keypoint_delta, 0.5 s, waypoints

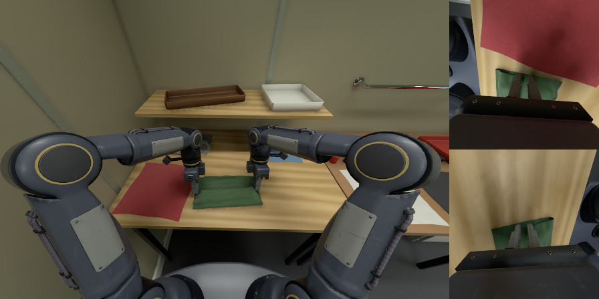R 132 526 358, 1 97 -26, 6 -26 -96, 14. L -118 526 343, 2 96 -26, -6 27 96, 14. Base. Head 0 42. Camera 550, 0 67 74, 100 0 0

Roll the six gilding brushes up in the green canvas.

R502491497497501554497516552 L497492495497500555497515553 B500500500 E500500
